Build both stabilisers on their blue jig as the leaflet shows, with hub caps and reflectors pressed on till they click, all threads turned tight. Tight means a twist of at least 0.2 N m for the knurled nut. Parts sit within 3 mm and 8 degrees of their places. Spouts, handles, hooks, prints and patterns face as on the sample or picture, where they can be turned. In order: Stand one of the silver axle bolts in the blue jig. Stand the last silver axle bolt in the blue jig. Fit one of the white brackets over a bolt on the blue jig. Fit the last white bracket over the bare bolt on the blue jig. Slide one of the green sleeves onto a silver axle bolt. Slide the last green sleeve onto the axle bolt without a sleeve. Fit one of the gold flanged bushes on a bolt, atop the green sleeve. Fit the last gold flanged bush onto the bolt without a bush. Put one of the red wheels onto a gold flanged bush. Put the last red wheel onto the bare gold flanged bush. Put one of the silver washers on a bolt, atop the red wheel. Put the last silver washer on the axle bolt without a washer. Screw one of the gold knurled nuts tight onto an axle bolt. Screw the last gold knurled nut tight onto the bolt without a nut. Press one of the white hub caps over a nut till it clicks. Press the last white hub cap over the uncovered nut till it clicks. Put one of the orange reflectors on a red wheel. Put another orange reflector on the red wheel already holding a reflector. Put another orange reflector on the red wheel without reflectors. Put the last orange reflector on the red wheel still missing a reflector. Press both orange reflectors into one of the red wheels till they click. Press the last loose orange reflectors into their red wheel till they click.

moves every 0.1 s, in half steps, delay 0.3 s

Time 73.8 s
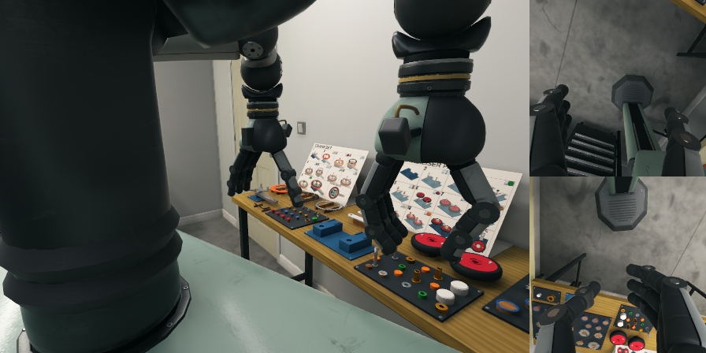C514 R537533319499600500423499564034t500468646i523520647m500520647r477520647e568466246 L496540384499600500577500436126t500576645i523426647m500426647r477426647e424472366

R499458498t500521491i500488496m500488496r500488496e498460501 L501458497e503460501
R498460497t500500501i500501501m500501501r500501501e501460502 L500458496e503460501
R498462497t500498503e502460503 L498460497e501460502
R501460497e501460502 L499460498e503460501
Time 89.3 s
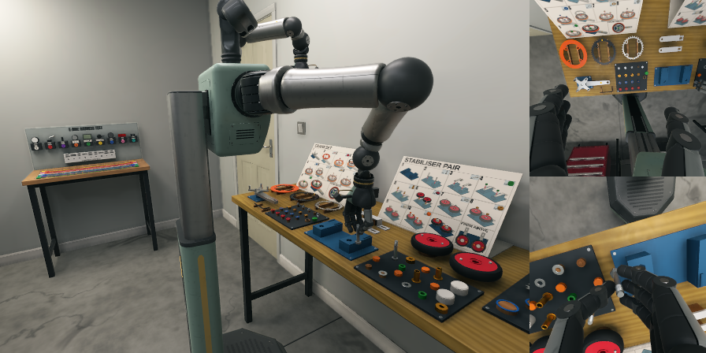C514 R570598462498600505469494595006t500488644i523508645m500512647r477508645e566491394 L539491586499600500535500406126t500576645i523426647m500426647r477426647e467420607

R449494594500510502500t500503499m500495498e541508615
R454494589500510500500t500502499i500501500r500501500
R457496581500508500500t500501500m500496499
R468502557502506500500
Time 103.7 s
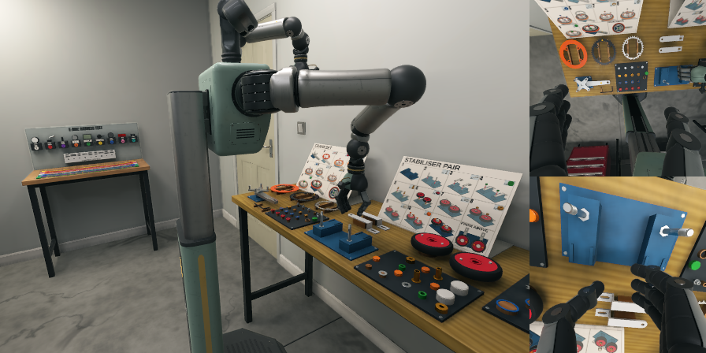C514 R578597498499600505430496572037t500472645i523527647m500526647r477527647e582490431 L539491586499600500535500406126t500576645i523426647m500426647r477426647e467420607

R509506533502464498500
R508506531502462500500
R510508531500464500500e502494544
R511508533500464500500
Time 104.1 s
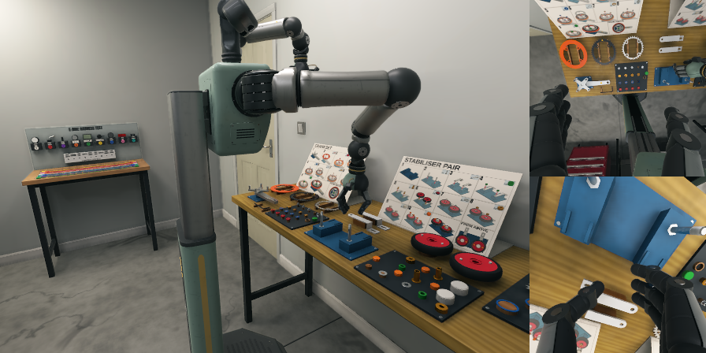C514 R581599506498600504411496546037t500472645i523527647m500526647r477527647e583490439 L539491586499600500535500406126t500576645i523426647m500426647r477426647e467420607

R513508533502464498500
R510508531502464498500
R510508529502464500500
R510508531502464500500
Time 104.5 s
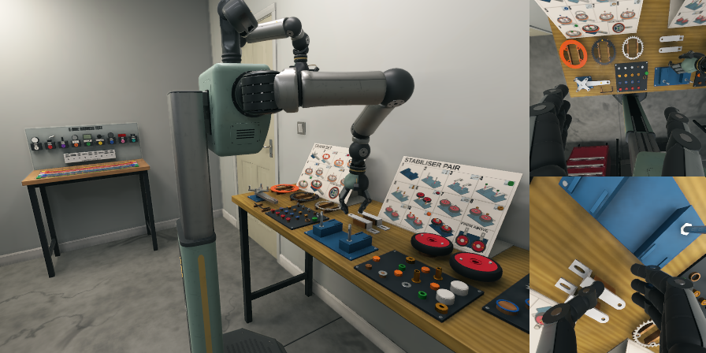C514 R584601514496600504402495520037t500472645i523527647m500526647r477527647e583489448 L539491586499600500535500406126t500576645i523426647m500426647r477426647e467420607

R510508531502464500500
R510508531502464500500
R510508531500464498500
R510508531500464498500
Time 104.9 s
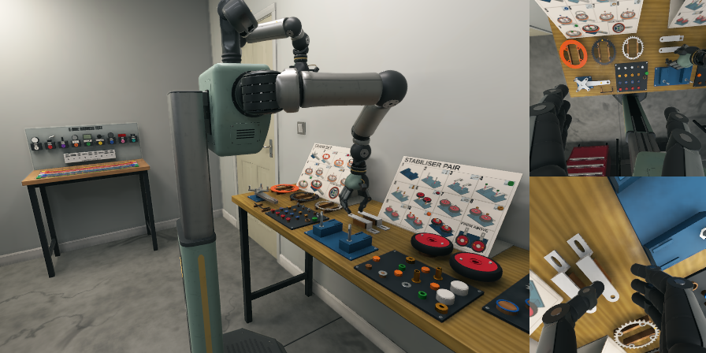C514 R587604521495600504400496492037t500472645i523527647m500526647r477527647e583490456 L539491586499600500535500406126t500576645i523426647m500426647r477426647e467420607

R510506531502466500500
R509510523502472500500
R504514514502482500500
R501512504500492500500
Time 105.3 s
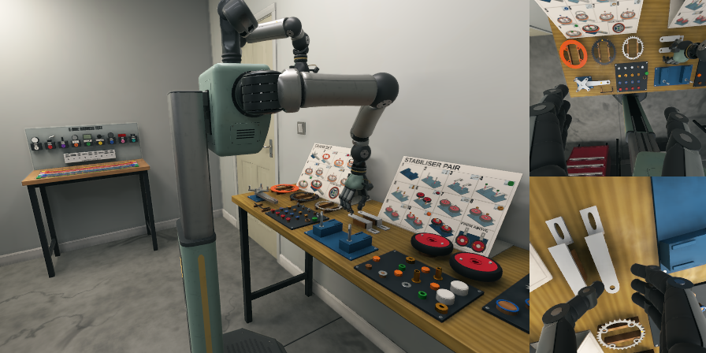C514 R589606528495600503407496465037t500472645i523527647m500526647r477527647e581490465 L539491586499600500535500406126t500576645i523426647m500426647r477426647e467420607

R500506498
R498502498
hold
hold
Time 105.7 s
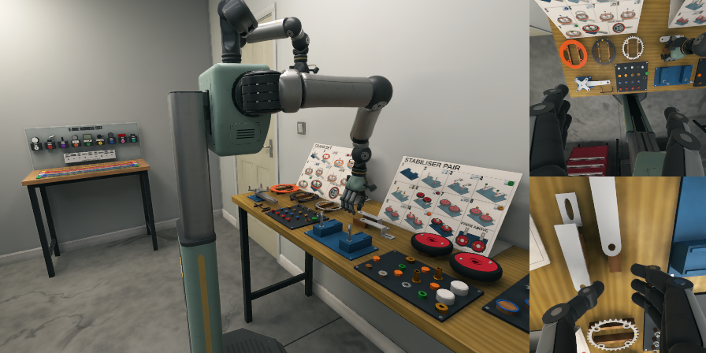C514 R591608532494600502413496451037t500472645i523527647m500526647r477527647e580492471 L539491587499600500535500406126t500576645i523426647m500426647r477426647e467420607

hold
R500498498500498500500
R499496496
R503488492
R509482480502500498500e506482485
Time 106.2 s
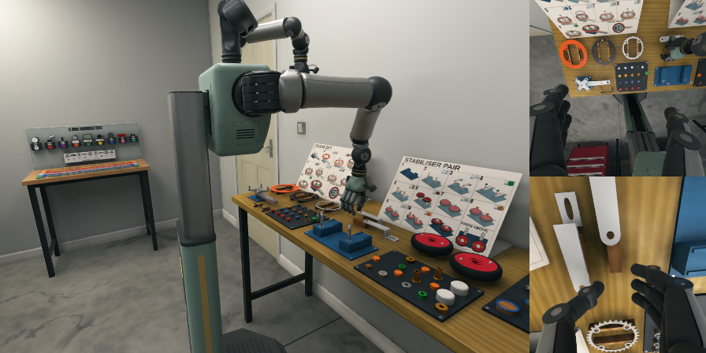C514 R591609532494600502413496451037t500472645i523527647m500526647r477527647e580492471 L539491587500600500535500406126t500576645i523426647m500426647r477426647e467420607

R522486458502498498500
R534494439500496500500
R540502430500496500500e511506448
R539502434500496498500e509512448
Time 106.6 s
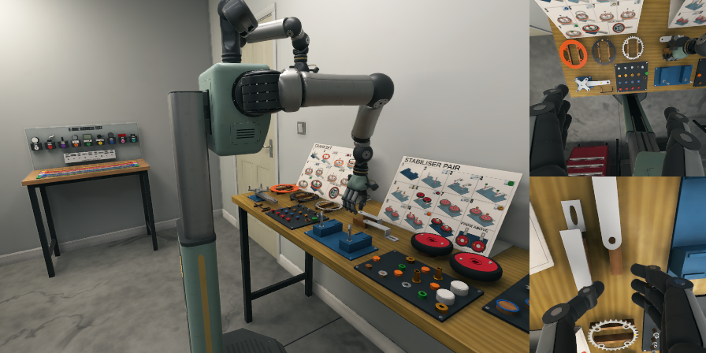C514 R592607530495600503413497450037t500472645i523527647m500526647r477527647e580490469 L539491587499600500535500406126t500576645i523426647m500426647r477426647e467420607

R526508454
R511512476
R503508492
R499502496
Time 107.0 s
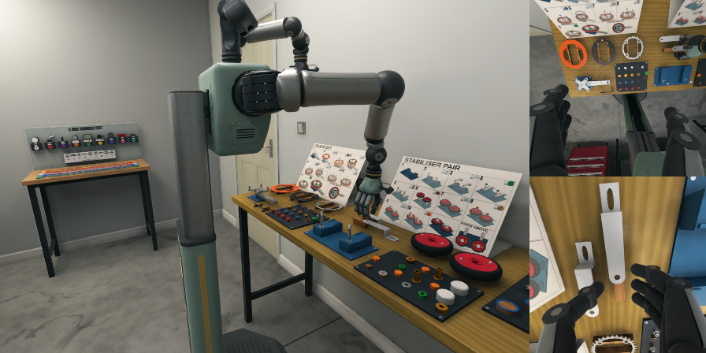C514 R601607515495600502415497448037t500472645i523527647m500526647r477527647e583489458 L539491586499600500535500406126t500576645i523426647m500426647r477426647e467420607

hold
hold
hold
hold
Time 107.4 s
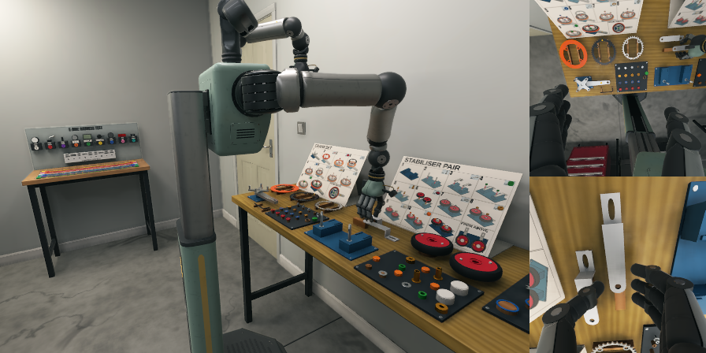C514 R602609514495600502415497448037t500472645i523527647m500526647r477527647e583491456 L539491587499600500535500406126t500576645i523426647m500426647r477426647e467420607

hold
R500498498
R499498496
hold
hold
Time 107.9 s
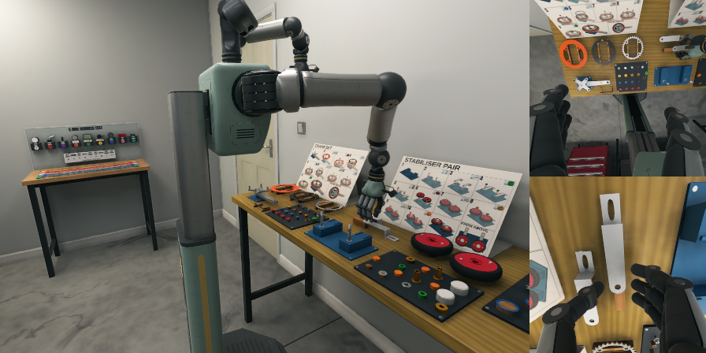C514 R602609513495600502415497448037t500472645i523527647m500526647r477527647e583491456 L539491586499600500535500406126t500576645i523426647m500426647r477426647e467420607

R498500498
R498508500502498500500
R498520500
R498528500500500500500
R498528500t500502500i500498500m500498500r500498500
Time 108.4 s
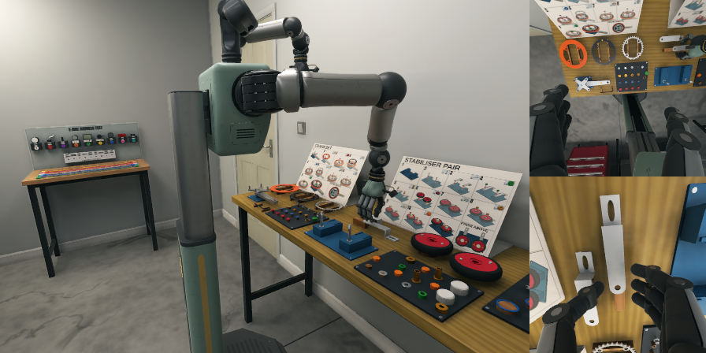C514 R602609513495600502415497448037t500472645i523527647m500526647r477527647e583491456 L539491586499600500535500406126t500576645i523426647m500426647r477426647e467420607

R498518500t500505500i500495500m500495500r500495500
R498510498i500495500m500495500r500495500
Rt500505500i500495500m500495500r500495500
R498500498t500505500i500495500m500495500r500495500
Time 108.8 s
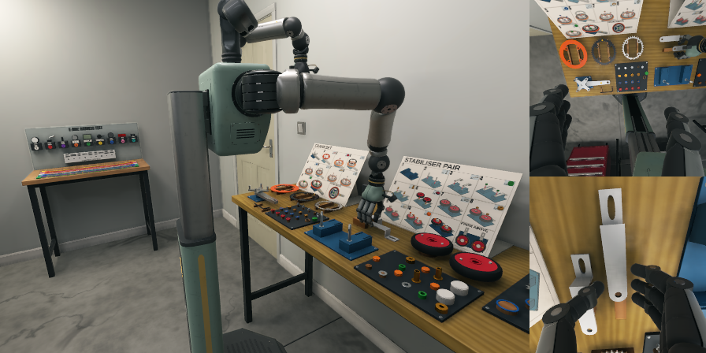C514 R602614513495600502415497447036t500472645i523526647m500526647r477526647e583494457 L539491586499600500535500406126t500576645i523426647m500426647r477426647e467420607

Rt500506498i500497499m500497499r500497499
Rt500513495i500494498m500494498r500494498
Rt500520492i500490497m500490497r500491497
Ri500490497m500490497
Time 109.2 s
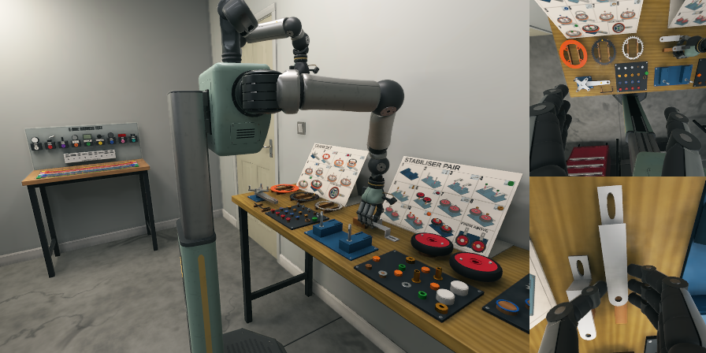C514 R602616513495600502415497447026t500477645i523521647m500521647r477521647e583496457 L539491586499600500535500406126t500576645i523426647m500426647r477426647e467420607

Rt500520492i500489496m500488496r500489496
hold
Rt500519492
Ri500490497r500489497
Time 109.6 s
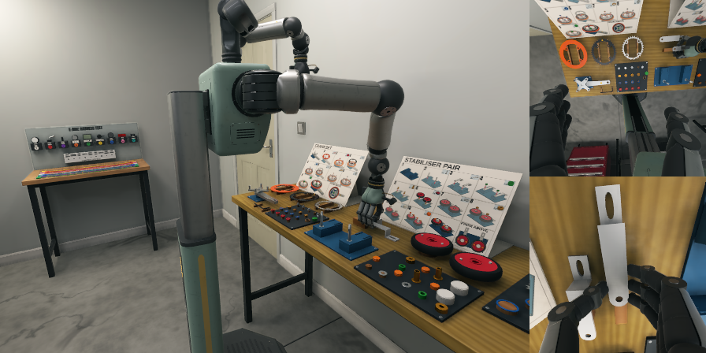C514 R602616514495600502415497447023t500480644i523520646m500520646r477520646e583496457 L539491586499600500535500406126t500576645i523426647m500426647r477426647e467420607

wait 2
R498496498
R498494498
R500484498
R498476498
R494470499500496500500
R488470498500490500500
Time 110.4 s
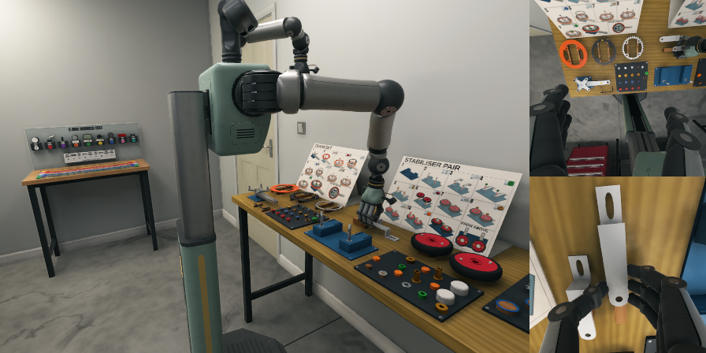C514 R602616513495600502415497447022t500480644i523520646m500520646r477519646e583495457 L539491586499600500535500406126t500576645i523426647m500426647r477426647e467420607

R477474495500480500500t500518493r500490497
R467482493498470500500
R462484491498466500500
R461484493500464500500
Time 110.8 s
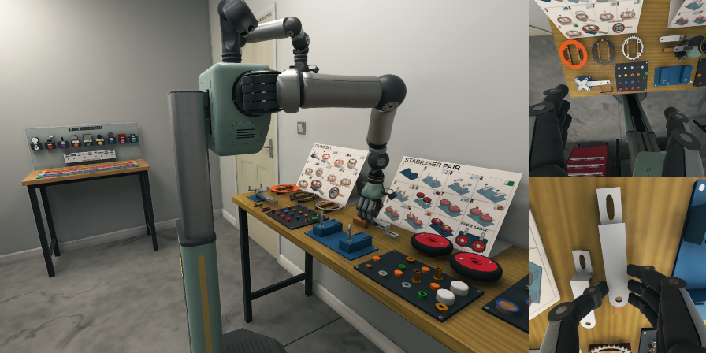C514 R601610514495600503417498444022t500480644i523520646m500520646r477519646e583491456 L539491586499600500535500406126t500576645i523426647m500426647r477426647e467420607

R461486493500464500500e501498492
R461486493500464500500
R460486491500466500500
R460484491500466500500
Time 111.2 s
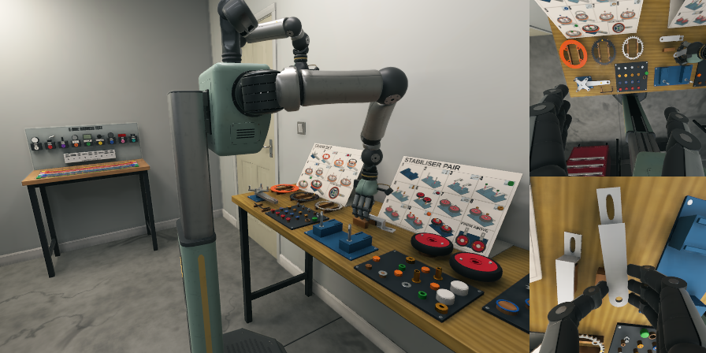C514 R594607512495600501433497426022t500480644i523520646m500520646r477519646e583487454 L539491586499600500535500406126t500576645i523426647m500426647r477426647e467420607

R461486493498466500500
R461484493498464500500
R461484493500464500500
R461486493500466500500
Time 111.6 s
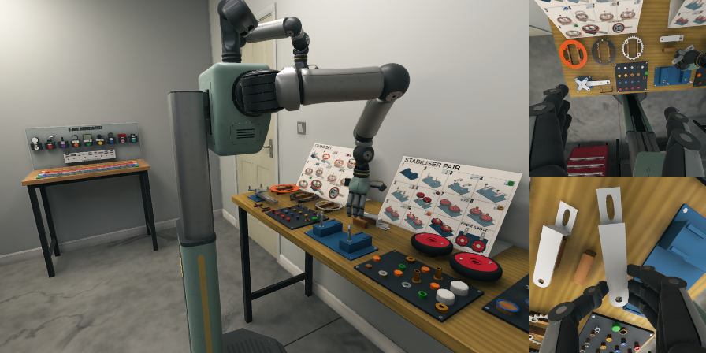C514 R585604511494600500455497411022t500480644i523520646m500520646r477519646e583485453 L539491586499600500535500406126t500576645i523426647m500426647r477426647e467420607

R462486491500464498500
R462486491500464498500
R461484493500466500500
R461484493500466500500e496480513
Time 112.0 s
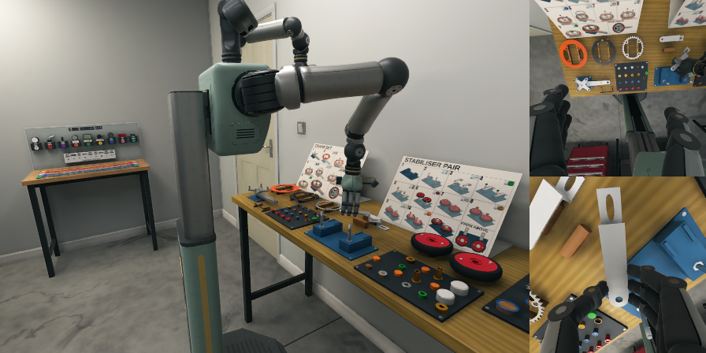C514 R578602510494600498478497403022t500480644i523520646m500520646r477519646e583481454 L539491587499600500535500406126t500576645i523426647m500426647r477426647e467420607

R460486491500466500500e494480517
R463486493500464500500
R461486493500464500500
R463486493500466500500e497498508
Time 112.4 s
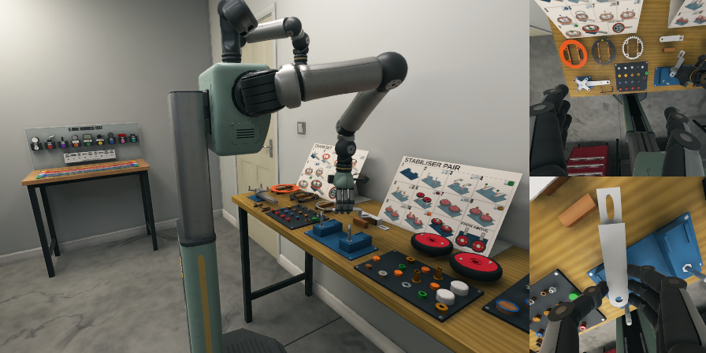C514 R569598509496600496508497400022t500480644i523520646m500520646r477519646e582477455 L539491586499600500535500406126t500576645i523426647m500426647r477426647e467420607

R463484493500466500500e502508498
R465486493500470500500e500508502
R477496493500478498500
R485506496500488498500
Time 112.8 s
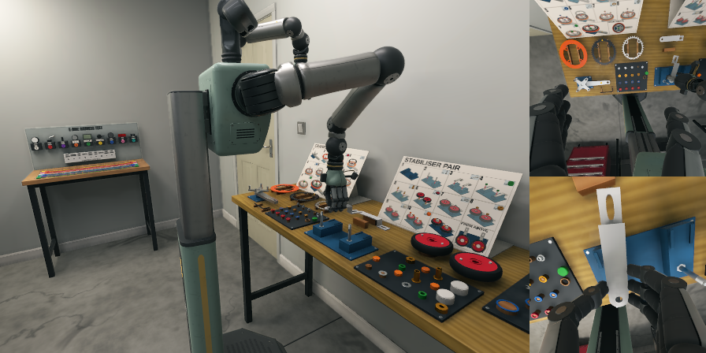C514 R561596508497600495534496406022t500480644i523520646m500520646r477519646e581474458 L539491587499600500535500406126t500576645i523426647m500426647r477426647e467420607

R492506499500494500500
R496504499
R498500498
hold
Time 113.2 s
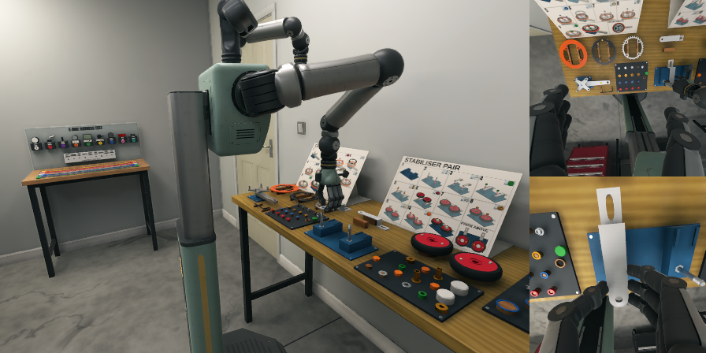C514 R556595507498600494549496413022t500480644i523520646m500520646r477519646e581475459 L539491586499600500535500406126t500576645i523426647m500426647r477426647e467420607

hold
R498502500500502500500
R496506503498502500500
R496508503498502502500
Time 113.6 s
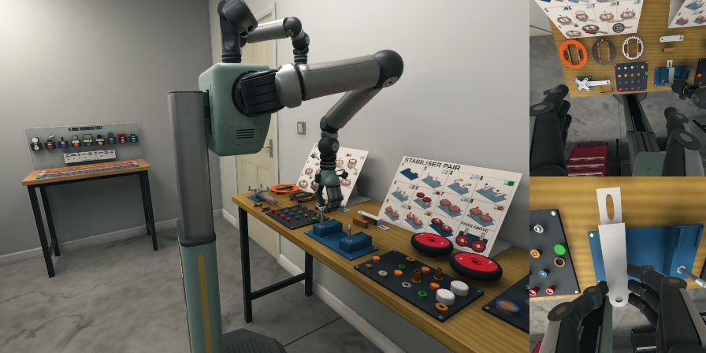C514 R555596507498600494551496414022t500480644i523520646m500520646r477519646e581476459 L539491586499600500535500406126t500576645i523426647m500426647r477426647e467420607

R498508502498502502500
R498508500
R498510498
R500510498
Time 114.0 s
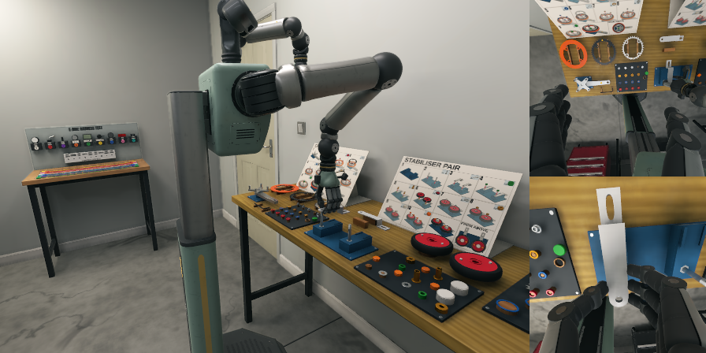C514 R555597508497600493549496413022t500480644i523520646m500520646r477519646e581477460 L539491587500600500535500406126t500576645i523426647m500426647r477426647e467420607

R500512498
R500518498500500500500e504526497
R500526498498500502500e505542493
R498530498499500504500e503542495
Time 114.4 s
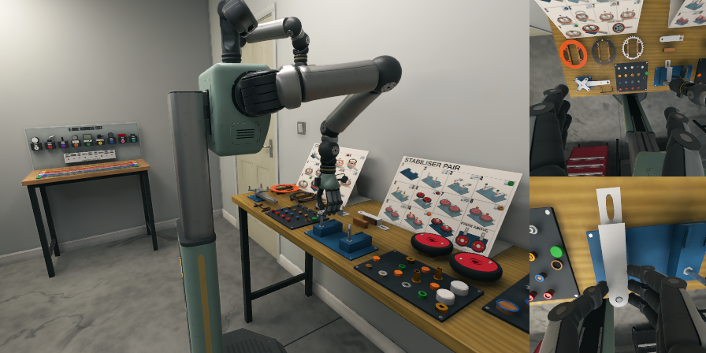C514 R555600508496600493549495413022t500480644i523520646m500520646r477519646e581479461 L539491586499600500535500406126t500576645i523426647m500426647r477426647e467420607

R500528498499500504500
R500524500498500502500
R498520498498500502500
R498512498
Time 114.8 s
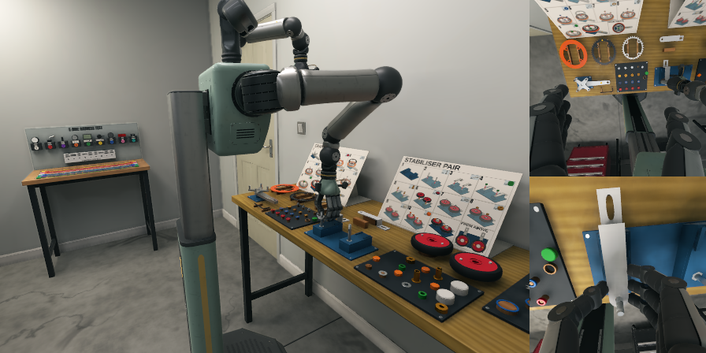C514 R555606508494599491549495413022t500480644i523520646m500520646r477519646e582486461 L539490586499600500535500406126t500576645i523426647m500426647r477426647e467420607

R500506500
R500502500
R498500498500500500500
hold
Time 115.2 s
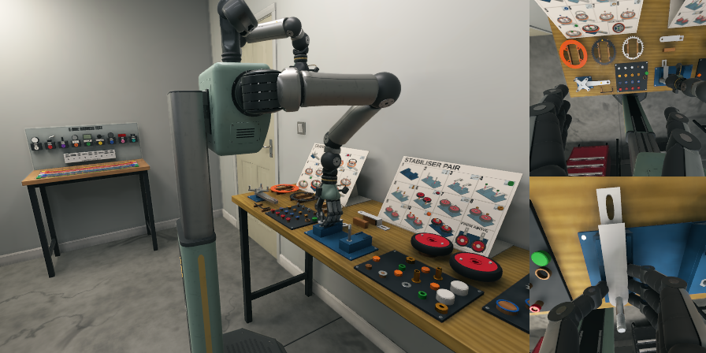C514 R555610507492599490549495413022t500480644i523520646m500520646r477519646e582490462 L539491587499600500535500406126t500576645i523426647m500426647r477426647e467420607

hold
R498502498t500509497i500495498m500494498r500495498
Rt500499500i500499500m500499500r500499500
Ri500501500m500501500r500501500
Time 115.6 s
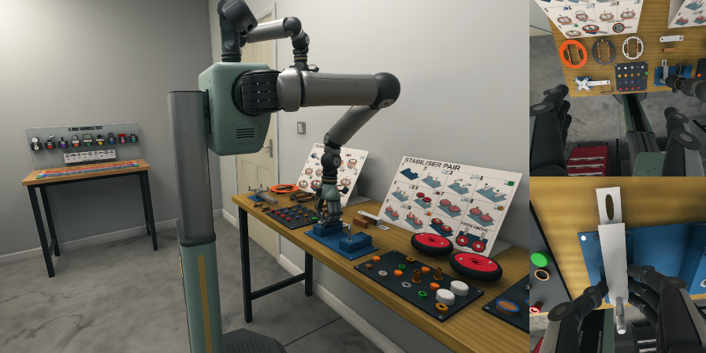C514 R555610507492599490549495413022t500479644i523519646m500520646r477519646e582490462 L539491586500600500535500406126t500576645i523426647m500426647r477426647e467420607

hold
Rt500500499i500502501m500502500r500501500
Ri500502501r500501500
Rt500496500i500507501m500505500r500505500
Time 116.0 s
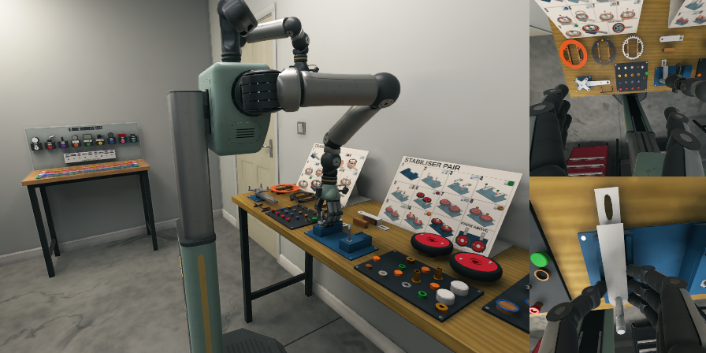C514 R555610507492599490549495413026t500477645i523520646m500521647r477520646e582490462 L539491586500600500535500406126t500576645i523426647m500426647r477426647e467420607

Rt500494500i500509501m500505500r500507500
R500502498i500510501r500505500
Rt500497501i500509501
R501502492i500508501
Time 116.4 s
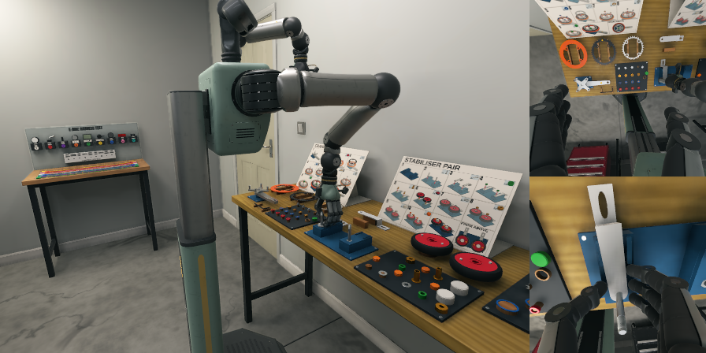C514 R555610508492599490549495413028t500476644i523520646m500522647r477522647e582490462 L539491587500600500535500406126t500576645i523426647m500426647r477426647e467420607

R506502485e503510479
R504498487i500499500e503510479
Ri500497500
Ri500496500
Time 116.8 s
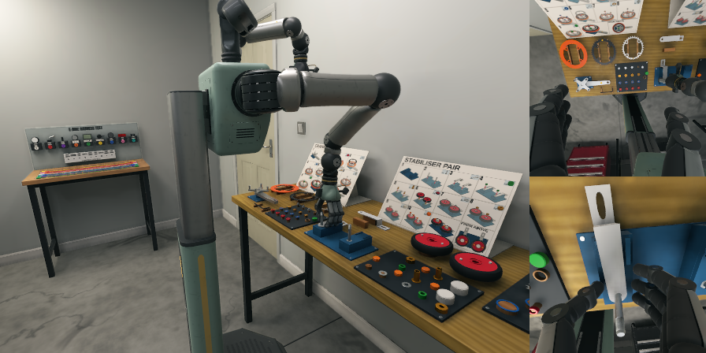C514 R556611507492599490549495413037t500471645i523530647m500526647r477527647e582491462 L539491587500600500535500406126t500576645i523426647m500426647r477426647e467420607

hold
Rt500501499
hold
hold
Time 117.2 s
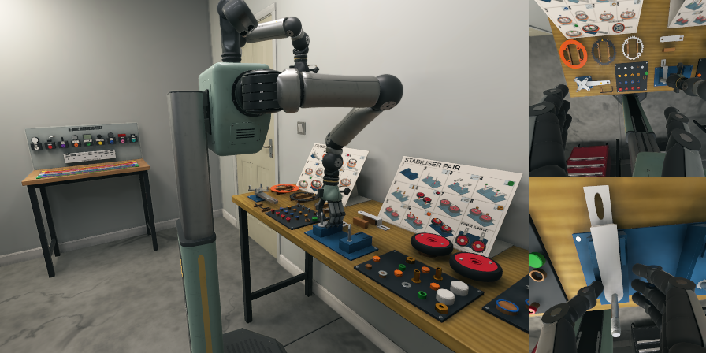C514 R556611506492599490549495413038t500471645i523528647m500527647r477527647e583492459 L539491586500600500535500406126t500576645i523426647m500426647r477426647e467420607

R496498503
R491496509
R491496509
hold
hold
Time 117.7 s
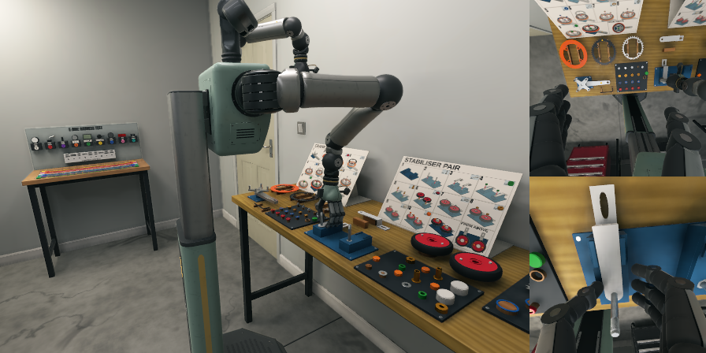C514 R556611506492599490549495413037t500471645i523527647m500527647r477527647e582492460 L539491586499600500535500406126t500576645i523426647m500426647r477426647e467420607

hold
R500482498
R500458498
R498430498
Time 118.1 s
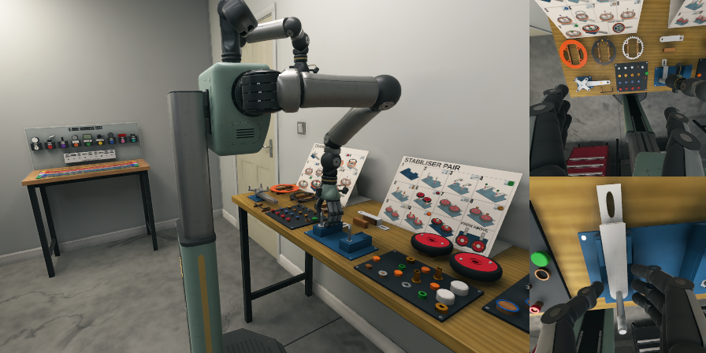C514 R555610507492599490549495413037t500472644i523527647m500527647r477527647e582492461 L539491587499600500535500406126t500576645i523426647m500426647r477426647e467420607

R500418498500502500500i500499500r500499500
R515442508500514500500
R529480516500528500500
R538500523500534500500
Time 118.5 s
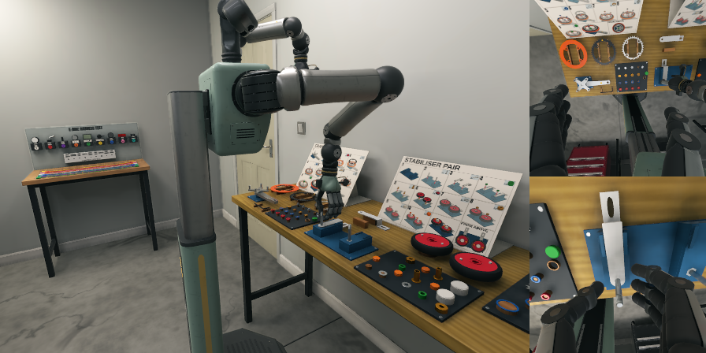C514 R555602507492599490549495413037t500472644i523527647m500527647r477527647e582486459 L539491586499600500535500406126t500576645i523426647m500426647r477426647e467420607

R540508525502536498500
R540510525502538498500
R538510523502536498500
R538508523500536498500
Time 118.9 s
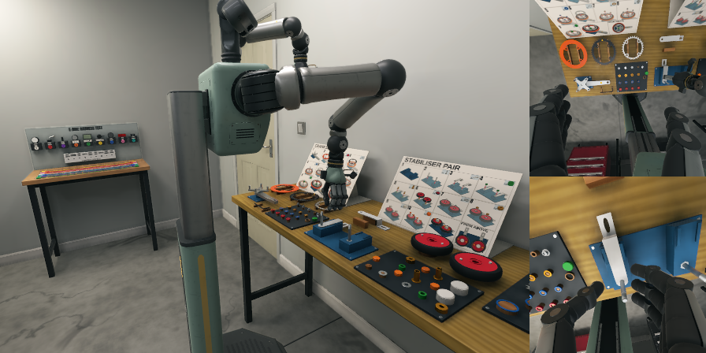C514 R561595511491599492534495406037t500472644i523526647m500527647r477526647e583482457 L539491586500600500535500406126t500576645i523426647m500426647r477426647e467420607

R538510523500536498500
R538510525502536498500
R540510525502536498500
R540510523500538498500
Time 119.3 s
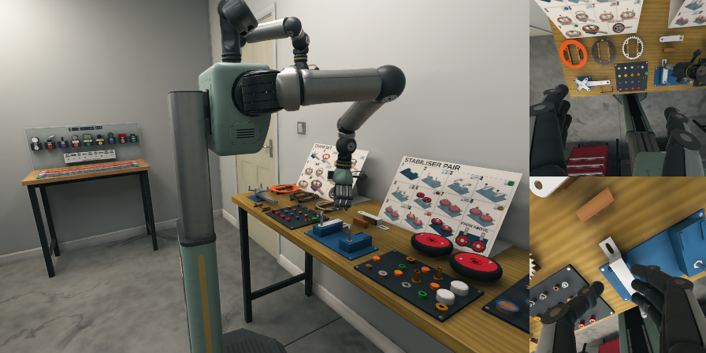C514 R571598517490599495502495400037t500472644i523526647m500527647r477526647e583486457 L539491586500600500535500406126t500576645i523426647m500426647r477426647e467420607

R540510523500538498500
R538508523502536498500
R538508525502536498500
R538508525500536498500
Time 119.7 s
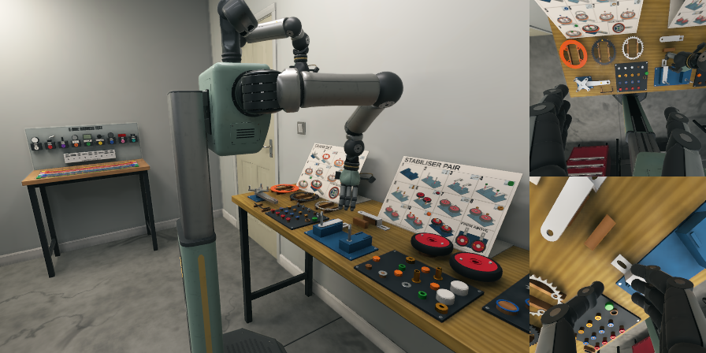C514 R580600523490599498474495403037t500472644i523526647m500527647r477526647e582490460 L539491586499600500535500406126t500576645i523426647m500426647r477426647e467420607

R538510523500536498500
R538510525499536496500
R540510525499536496500
R538510523500536498500
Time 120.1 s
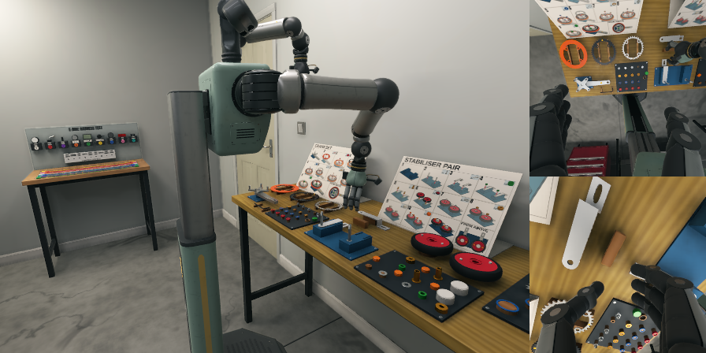C514 R588603528491600500449496414037t500472644i523526647m500527647r477526647e582494463 L539491586500600500535500406126t500576645i523426647m500426647r477426647e467420607

R537508521500536498500
R536508523500534498500
R533508522500532498500
R524512515500522498500
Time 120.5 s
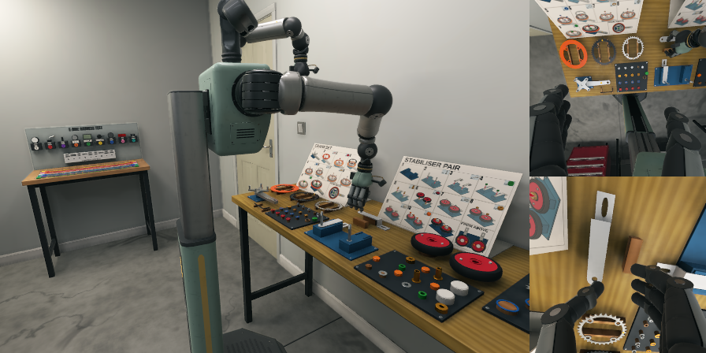C514 R597605534493600502427496432037t500472644i523526647m500527647r477526647e580498469 L539491587500600500535500406126t500576645i523426647m500426647r477426647e467420607

R513514506500514498500
R504510501
R502504498500502500500
hold
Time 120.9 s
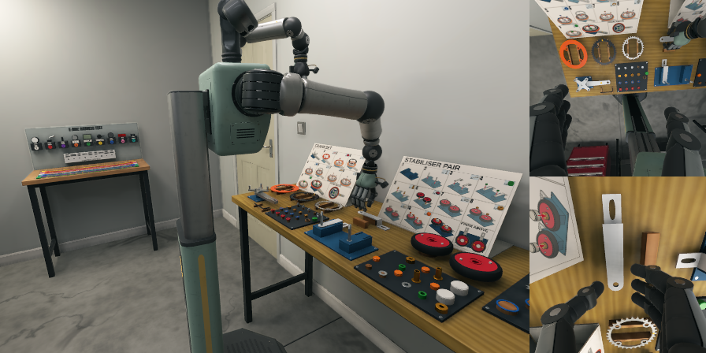C514 R604608538494600502415496448037t500472644i523526647m500527647r477526647e577502476 L539491587500600500535500406126t500576645i523426647m500426647r477426647e467420607

hold
R498498498
hold
R498500498
R497508496
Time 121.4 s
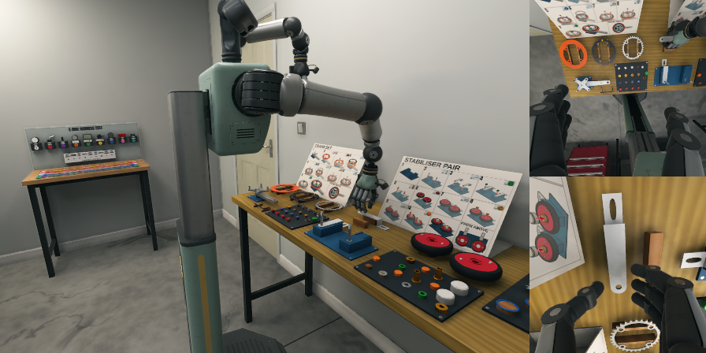C514 R604609538494600502414496449037t500472644i523526647m500527647r477526647e576503478 L539491587500600500535500406126t500576645i523426647m500426647r477426647e467420607

R495518497500502500500
R495526497
R498528498t500501500i500498500m500498500r500498500
R498520498t500504500i500495500m500495500r500495500
R498510498
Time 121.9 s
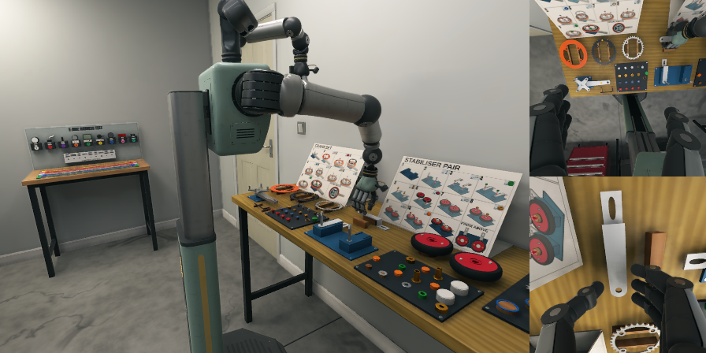C514 R604612538494600502413496450037t500472644i523526647m500527647r477526647e576505479 L539491587500600500535500406126t500576645i523426647m500426647r477426647e467420607

Rt500504500i500495500m500495500r500495500
Rt500504501i500495500m500495500r500495500
R497498496t500504501
Rt500504500
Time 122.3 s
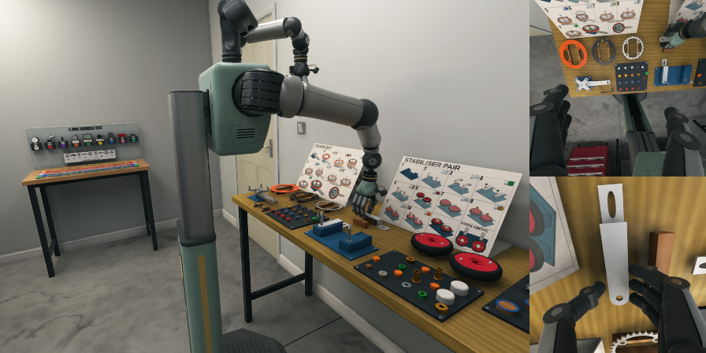C514 R604616538494600502413496450030t500474644i523522647m500523647r477522647e575508480 L539491587499600500535500406126t500576645i523426647m500426647r477426647e467420607

Rt500505498i500498499m500498499r500498499
Rt500512495i500494498m500494498r500494498
Rt500518493i500490497m500490497r500491497
Rt500517493m500490497r500491497
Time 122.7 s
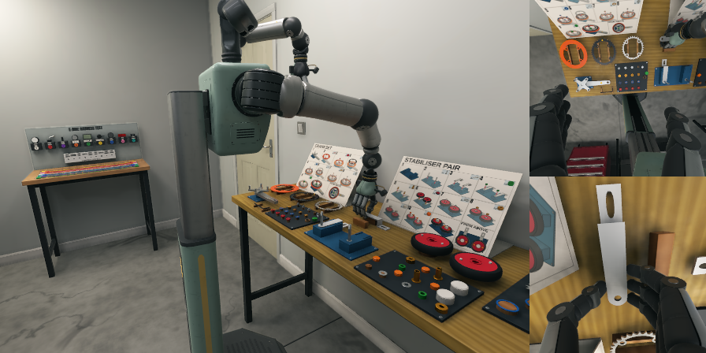C514 R604616538495600502413496450025t500477645i523520647m500520647r477519647e575508480 L539491587500600500535500406126t500576645i523426647m500426647r477426647e467420607

Rt500518493i500490497r500490497
hold
Rt500517493i500491497
Rr500491497
hold
